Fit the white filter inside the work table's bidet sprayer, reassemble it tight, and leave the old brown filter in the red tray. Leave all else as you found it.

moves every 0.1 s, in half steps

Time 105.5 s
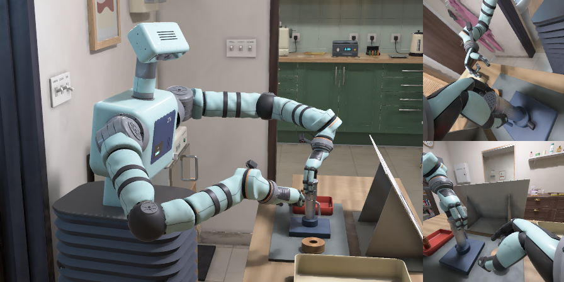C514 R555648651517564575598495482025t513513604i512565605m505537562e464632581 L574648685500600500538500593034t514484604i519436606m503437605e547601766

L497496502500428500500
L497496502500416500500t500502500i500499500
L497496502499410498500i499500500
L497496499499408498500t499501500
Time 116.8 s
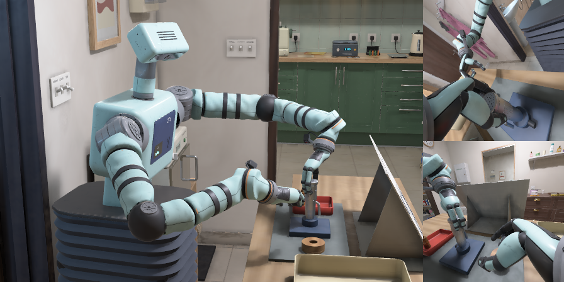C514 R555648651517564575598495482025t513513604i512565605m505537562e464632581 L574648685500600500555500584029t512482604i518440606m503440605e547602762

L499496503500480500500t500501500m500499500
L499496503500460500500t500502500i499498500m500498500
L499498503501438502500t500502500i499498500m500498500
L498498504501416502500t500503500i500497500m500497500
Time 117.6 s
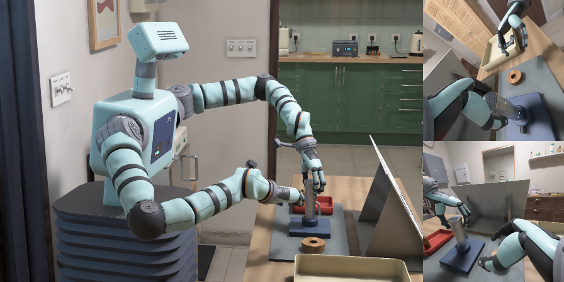C514 R555648652517564575598495482025t513513604i512565605m505537562e464632581 L574648685500600501449499586038t512486604i518435606m503436605e545586775

L497496499500400500500t501500500i500501500
L500496500500396500500
L500496500499392498500
L498496501501390497500
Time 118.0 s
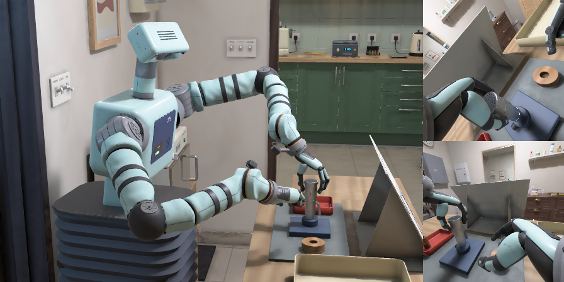C514 R555648652517564575598495482025t513513604i512565605m505537562e464632581 L574648685499600500403499525038t513486604i518435606m503435605e545579764

L498496501502392499500
L498496501502404499500
L498496501503418498500
L499494503503438498500
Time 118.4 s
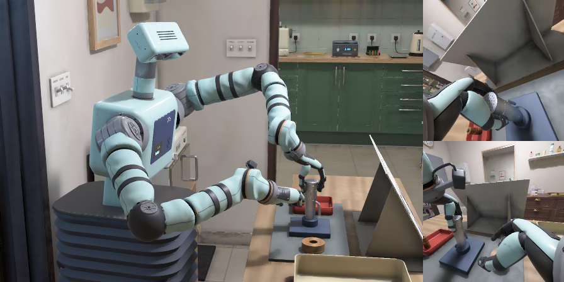C514 R555648651517564575598495482025t513513604i512565605m505537562e464632581 L574648685499600500409499460038t513486604i518435606m503435605e543573745

L499494503501456497500
L497496502501474497500
L498498504502490499500
hold
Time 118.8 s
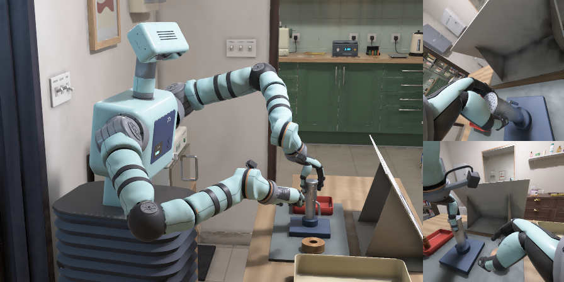C514 R555648651517564575598495482025t513513604i512565605m505537562e464632581 L574648685500600500416500445038t513486604i518435606m503435605e541572738

hold
Lt500499500i500503500m500501500
Lt500495500i500506500m500505500
Li500506500
L498496501500504500500t500501500i500507500m500505500
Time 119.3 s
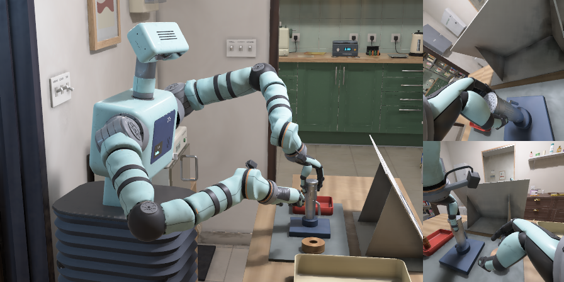C514 R555648651517564575598495482025t513513604i512565605m505537562e464632581 L574648685500600501416500446032t513485605i518440606m503440605e541572738

L498496501500516500500t500501500i500502500m500505500
L499498503498530501500m500505500
L498498501498548501500t500493499i499507498m500502499
L498496501500564500500t501481496i499514496m501504498
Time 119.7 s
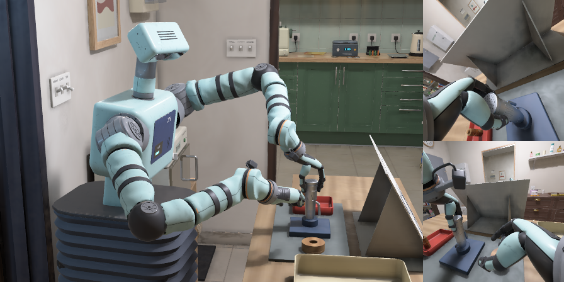C514 R555648652517564575598495482025t513513604i512565605m505537562e464632581 L575648685500600501404500472030t513485604i518441606m503442605e542573744

L496498500500576500500t502476494i499517495m501506497
L497496502498582501500t502476494i499518495
L497496502498584501500t502474492i499520493m500508497e509530579
L497496502497582499500t502478494i499518494m500507497
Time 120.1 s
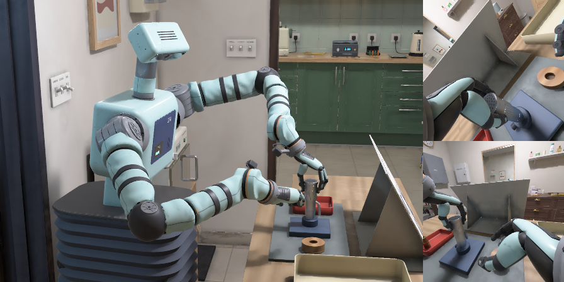C514 R555648652517564575598495482025t513513604i512565605m505537562e464632581 L574648684500600501406500533028t513483604i517442606m503443605e545579761

L498496504498582501500t502475492i499520493m500508497
L498496504498584501500t503472491i500522492m501509497
L496496505498584501500t502471490i500523492
L496496505498582501500
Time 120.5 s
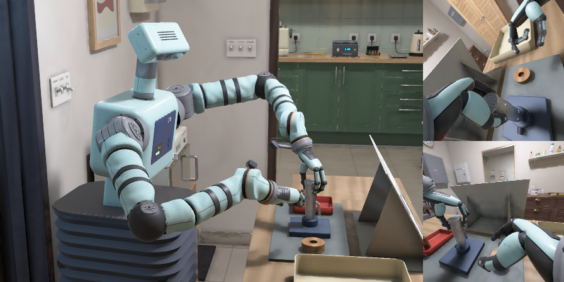C514 R555648651517564575598495482025t513513604i512565605m505537562e464632581 L574648684500600501444499583027t513482604i520442606m504442605e545584773

L498496504498576501500
L498496504498570501500m500510496
L499496506498564501500
L499496506498556501500
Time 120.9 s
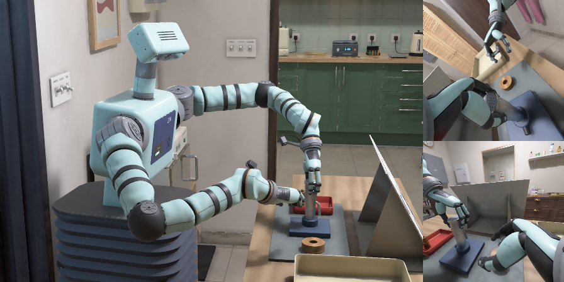C514 R555648651517564575598495482025t513513604i512565605m505537562e464632581 L574648685501600500492500600027t513482604i521442606m503442605e546592775

L498496504501552502500
L498496504501548502500
L498496504498542501500
L498496504500538500500
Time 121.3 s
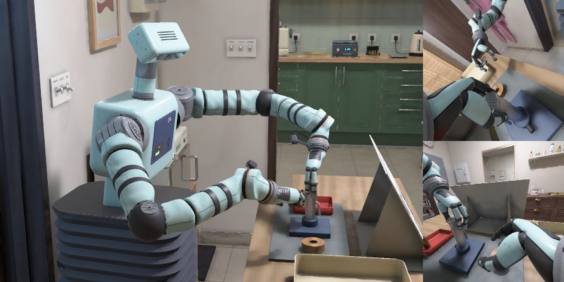C514 R555648651517564575598495482025t513513604i512565605m505537562e464632581 L574648685500600499526501597026t516481604i520442606m502443605e546599771

L498496504501532502500
L498496504501528502500e502504470
L498496504500526500500
L497496507500526500500
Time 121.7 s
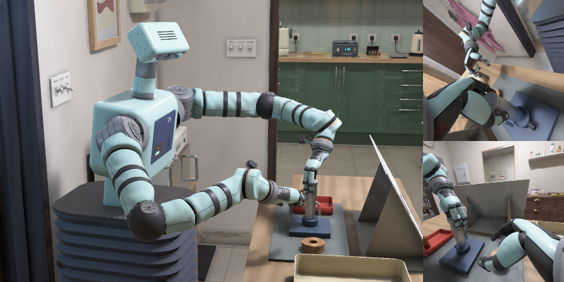C514 R555648651517564575598495482025t513513604i512565605m505537562e464632581 L574648684500600499545501589026t518481604i520441606m502443605e547600766

L497496507501522502500t496473491i497524491
L496496505501518502500
L496496505502512499500
Lt494473491
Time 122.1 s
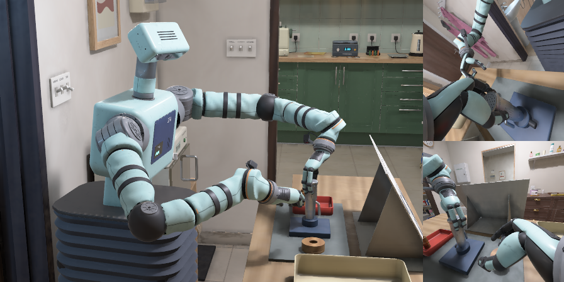C514 R555648651517564575598495482025t513513604i512565605m505537562e464632581 L574648684500600499554500584026t518481604i520441606m502443605e547601762

hold
hold
L499496506501510502500
L500496504501516502500
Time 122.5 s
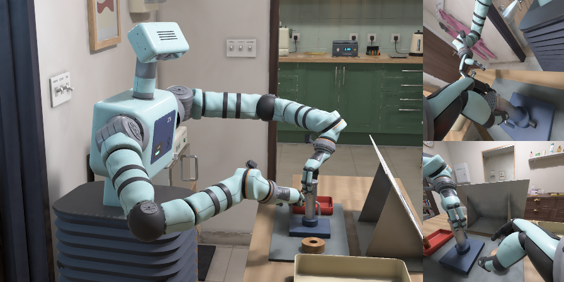C514 R555648651517564575598495482025t513513604i512565605m505537562e464632581 L574648684500600500558500581026t517481604i520441606m502443605e547601761

L499496503500512500500t493474490m502510496
hold
hold
L499496506500508500500e500510486
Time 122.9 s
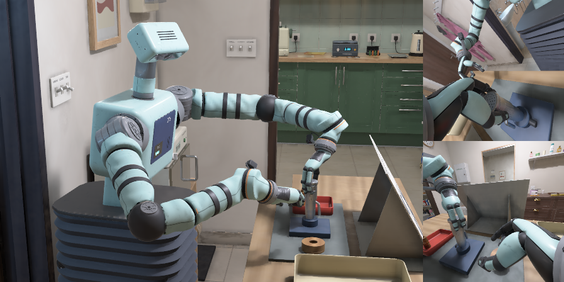C514 R555648651517564575598495482025t513513604i512565605m505537562e464632581 L574648684500600499561501580026t518481604i520441606m502443605e547602760

L499496506500512500500t491473490m502509497e502512480
hold
hold
L499496506503504501500
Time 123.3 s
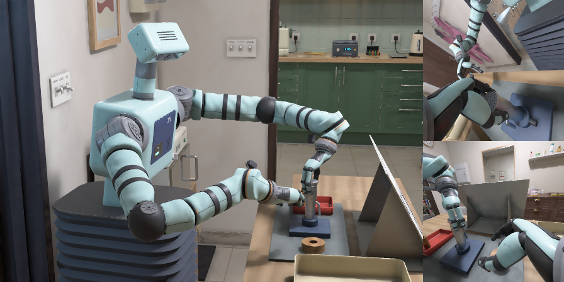C514 R555648651517564575598495482025t513513604i512565605m505537562e464632581 L574648684500600499564501577026t518481604i520441606m503443605e547603759

hold
Lt489474490
L498498504500500500500
hold
